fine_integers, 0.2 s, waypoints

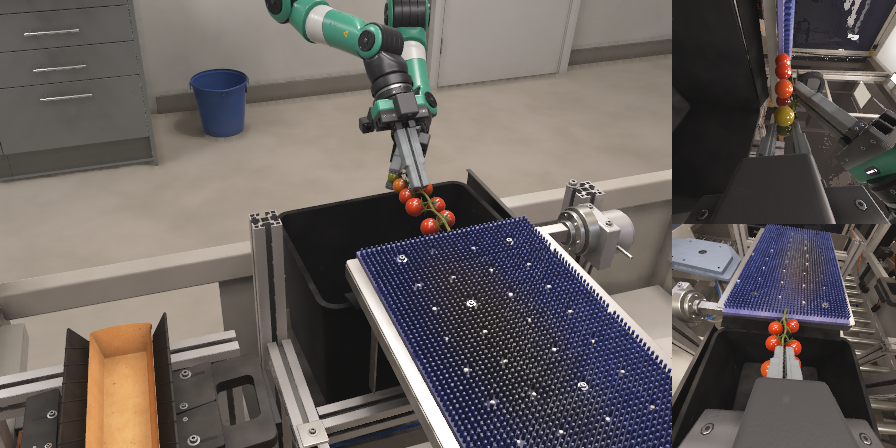R 623 -7 27, 75 2 -66, 3 -100 1, 3. L 560 -23 5, 85 -53 -7, 13 9 99, 20. Base. Camera 1475 -416 566, -79 25 -55, 30 95 1
62271,-693,2697,-28622,-498,-12861,291,55995,-2348,546,14075,9147,6606,1996,0,0,0

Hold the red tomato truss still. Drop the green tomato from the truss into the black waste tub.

62364,-724,2594,-28596,-486,-12900,0,56092,-2377,1247,14093,9135,6604,25,-2,1,0
